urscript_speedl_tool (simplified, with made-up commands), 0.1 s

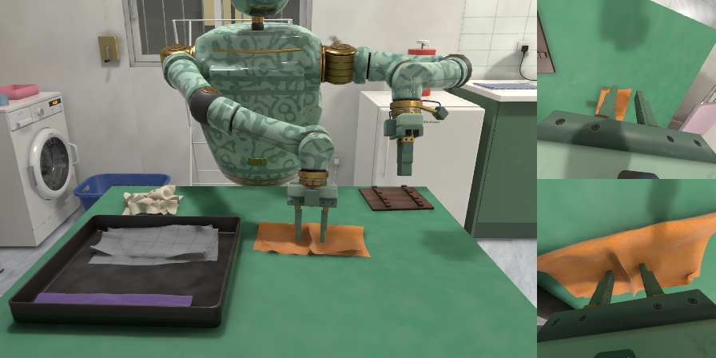R 95 464 849, -4 97 -24, 99 1 -13, 45. L 303 313 872, -3 94 -34, -7 -34 -94, 30. Base. Camera 479, 0 36 93, 100 1 0

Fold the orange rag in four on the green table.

right: speedl(in_tool([0.000, 0.000, 0.000, 0.00, 0.00, 0.00]), a=5)
right: rq_move(140)
left: speedl(in_tool([0.000, 0.000, 0.000, 0.00, 0.00, 0.00]), a=5)
left: rq_move(185)
set_base([0.000, 0.000, 0.00])
